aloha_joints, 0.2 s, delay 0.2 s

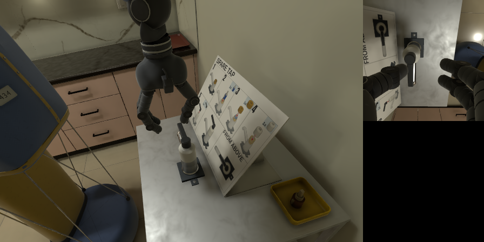R joints 133 35 -122 112 -72 31 -30, 696 -189 247, -2 1 -100, -98 -21 2, 51, tips 0 -37 176, 15 36 178, -15 36 178. Torso joints 638. Base. Camera 767 -581 561, -8 77 -63, 99 1 -12
[2.314, 0.606, -2.135, 1.957, -1.251, 0.534, -0.519, 0.33, 0.000, -0.037, 0.176, 0.015, 0.036, 0.178, -0.015, 0.036, 0.178, 0.638, 0.000, 0.000, 0.000]

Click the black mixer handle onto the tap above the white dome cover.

[2.348, 0.636, -2.124, 1.996, -1.281, 0.560, -0.518, 0.34, 0.000, -0.037, 0.176, 0.015, 0.036, 0.178, -0.015, 0.036, 0.178, 0.638, 0.000, 0.000, 0.000]
